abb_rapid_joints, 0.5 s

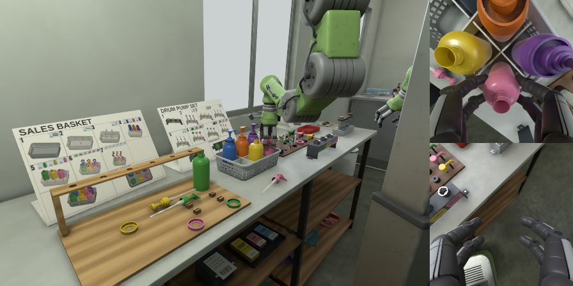R joints 44 -17 40 97 154 117 -154, 435 -459 1021, 45 -12 -88, -26 -97 0, 64, tips 19 -40 146, 18 40 146, -18 40 146, -18 -40 146. L joints -9 -13 57 59 133 130 -52, 487 130 945, 0 0 -100, 97 -25 0, 43, tips 19 30 146, 18 -29 146, -18 -30 146, -18 30 146. Torso joints 834. Base. Camera -435 588 1276, 93 -22 -31, -23 -97 0
T_ROB_R: MoveAbsJ [43.9,-16.7,39.9,97.5,153.8,117.4,-154.1], vmax, fine, tool0;
T_ROB_R: g_MoveTo 64.4;
T_ROB_R: Set_thumb [18.8,-40.3,146.1];
T_ROB_R: Set_index [18.4,40.1,146.3];
T_ROB_R: Set_middle [-18.4,40.1,145.9];
T_ROB_R: Set_ring [-18.4,-39.9,146.3];
T_ROB_L: MoveAbsJ [-9.4,-12.7,57.1,59.0,132.7,130.4,-52.4], vmax, fine, tool0;
T_ROB_L: g_MoveTo 43.1;
T_ROB_L: Set_thumb [18.6,29.6,146.1];
T_ROB_L: Set_index [18.4,-29.4,145.8];
T_ROB_L: Set_middle [-18.4,-29.9,146.0];
T_ROB_L: Set_ring [-18.4,29.7,146.1];
Set_torso [834.2];
Set_base [0.0,0.0,0.0];

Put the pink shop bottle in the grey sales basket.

T_ROB_R: g_MoveTo 65.3;
T_ROB_R: Set_thumb [18.8,-40.4,146.1];
T_ROB_R: Set_index [18.4,40.4,146.3];
T_ROB_R: Set_middle [-18.4,41.2,145.9];
T_ROB_R: Set_ring [-18.4,-40.6,146.3];
T_ROB_L: MoveAbsJ [-9.4,-12.7,56.7,59.1,133.0,129.8,-52.0], vmax, fine, tool0;
T_ROB_L: g_MoveTo 47.2;
T_ROB_L: Set_thumb [18.8,32.6,146.1];
T_ROB_L: Set_index [18.4,-31.6,146.1];
T_ROB_L: Set_middle [-18.4,-33.0,146.1];
T_ROB_L: Set_ring [-18.4,31.8,146.2];
Set_base [-0.1,0.1,0.0];
